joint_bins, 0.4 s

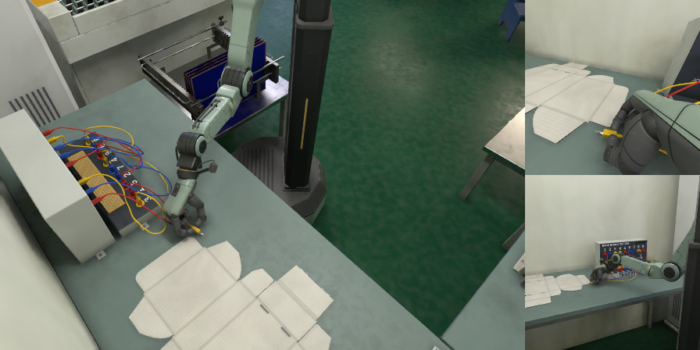R joints -71 21 78 8 -52 33, 245 672 766, -35 35 -87, 70 72 0, 0, tips 22 43 129, 25 69 132, 8 52 77, -13 51 69. Torso joints 595. Base. Camera 28 1259 1761, 1 -63 -78, -100 -2 0

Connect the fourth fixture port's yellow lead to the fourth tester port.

140 126 159 133 91 155 0 128 128 128 128 128 128 128 128 128 128 129 127 128 128 128 128
